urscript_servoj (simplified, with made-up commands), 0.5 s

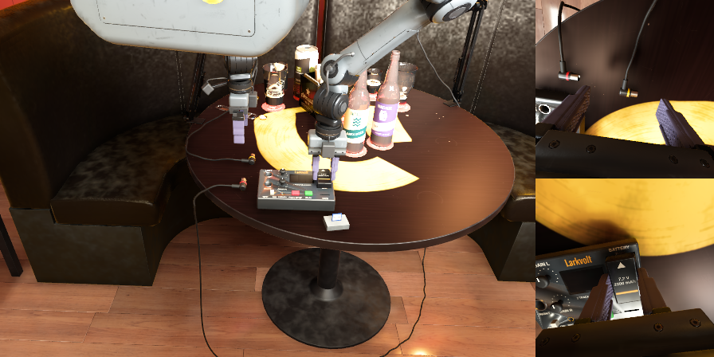R joints 68 27 -125 90 -44 -20 -42, 360 -174 820, 0 0 -100, 22 -98 0, 37. L joints 69 15 -112 77 -58 -14 74, 438 80 875, 0 0 -100, 98 20 0, 94. Torso joints 759. Camera -668 -276 1510, 80 20 -57, 25 -97 1
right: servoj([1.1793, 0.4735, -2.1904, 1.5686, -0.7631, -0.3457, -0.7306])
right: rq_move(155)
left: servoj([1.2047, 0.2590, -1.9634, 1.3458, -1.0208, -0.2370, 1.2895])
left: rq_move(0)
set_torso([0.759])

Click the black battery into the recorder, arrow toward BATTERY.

right: servoj([1.1585, 0.4619, -2.1943, 1.5373, -0.7428, -0.3455, -0.7453])
right: rq_move(255)
